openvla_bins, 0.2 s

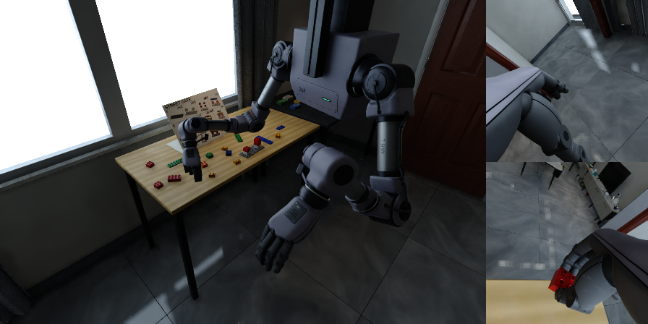R -207 66 1182, 1 83 55, 24 53 -81, 25, tips 14 28 124, 22 68 125, 5 68 125, -12 42 56, -28 39 51. L 92 198 607, 1 83 55, 87 -28 40, 96, tips 15 12 123, 26 -105 124, 5 -106 125, -16 -106 122, -40 -102 103. Base. Camera 789, -1 -83 -55

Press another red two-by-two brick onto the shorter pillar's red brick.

128 128 128 128 128 128 26 128 128 128 128 128 128 128 128 128 128 128 128 128 128 128 128 128 128 128 128 128 255 128 128 128 128 128 128 128 128 128 128 128 128 128 128 128 128 128 128
